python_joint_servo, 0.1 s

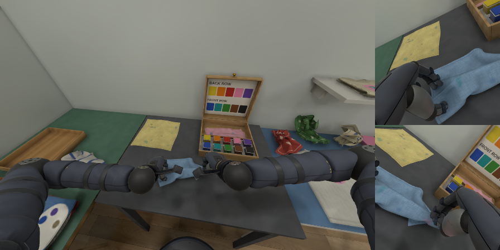R joints 79 39 -104 134 -155 76 -79, 419 -48 861, 6 17 -98, 98 15 9, 0, tips 14 48 121, 22 52 124, 4 55 125, -10 43 56, -22 42 51. L joints 57 49 -89 139 18 -92 106, 401 132 831, 6 -15 -99, -97 -25 -2, 31, tips 15 -24 124, 24 -70 125, 6 -70 125, -10 -40 66, -22 -39 60. Torso joints 652. Base. Head 5 42. Camera 134 7 1371, 74 7 -67, 9 -100 0
right.servo_j([1.377, 0.677, -1.823, 2.347, -2.703, 1.327, -1.373])
right.gripper.move(0.000)
right.move_thumb(0.014, 0.048, 0.121)
right.move_index(0.022, 0.052, 0.124)
right.move_middle(0.004, 0.055, 0.125)
right.move_ring(-0.010, 0.043, 0.056)
right.move_little(-0.022, 0.042, 0.051)
left.servo_j([0.995, 0.848, -1.553, 2.424, 0.321, -1.613, 1.858])
left.gripper.move(0.031)
left.move_thumb(0.015, -0.024, 0.124)
left.move_index(0.024, -0.070, 0.125)
left.move_middle(0.006, -0.070, 0.125)
left.move_ring(-0.010, -0.040, 0.066)
left.move_little(-0.022, -0.039, 0.060)
torso.move(0.652)
base.move(0.000, 0.000, 0.000)
head.move(0.088, 0.731)

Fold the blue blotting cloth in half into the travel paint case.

right.move_thumb(0.019, 0.071, 0.108)
right.move_index(0.020, 0.039, 0.118)
right.move_middle(0.005, 0.040, 0.116)
right.move_ring(-0.011, 0.042, 0.056)
left.servo_j([0.983, 0.848, -1.560, 2.414, 0.303, -1.602, 1.859])
left.gripper.move(0.032)
left.move_thumb(0.015, -0.023, 0.124)
left.move_middle(0.006, -0.071, 0.125)
left.move_little(-0.021, -0.039, 0.060)
head.move(0.090, 0.732)
